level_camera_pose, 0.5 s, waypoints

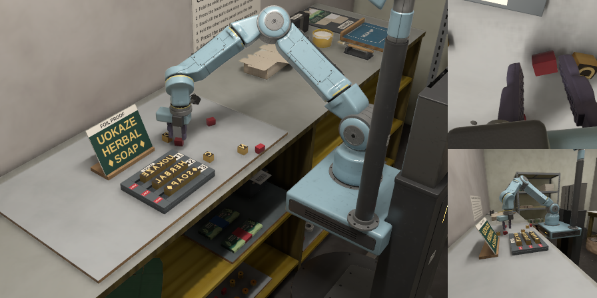R -133 995 1493, 0 100 -1, -97 0 25, 32. Camera 1064, 0 57 82, 100 0 0
R467749623500600499403500525032

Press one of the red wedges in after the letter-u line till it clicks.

R467751630500600500402500520032
